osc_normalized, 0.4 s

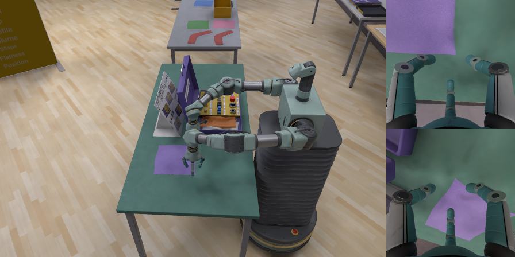R 619 -65 63, 3 -5 -100, -3 100 -6, 68, tips 0 -42 147, 37 21 147, -36 21 147. L 601 183 66, 2 4 -100, -85 -53 -4, 68, tips 0 42 147, 36 -21 146, -36 -21 147. Base. Camera 477 1306 1354, 8 -75 -66, -100 -7 -4

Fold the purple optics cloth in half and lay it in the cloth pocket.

[0.002, -0.003, -0.003, 0.000, 0.000, 0.000, 0.04, 0.000, 0.000, 0.000, 0.000, 0.000, 0.000, 0.000, 0.000, 0.000, 0.031, 0.000, -0.006, 0.013, -0.004, 0.003, 0.05, 0.000, 0.000, 0.000, 0.000, 0.000, 0.000, 0.000, 0.000, 0.000, 0.000, 0.000, 0.000]
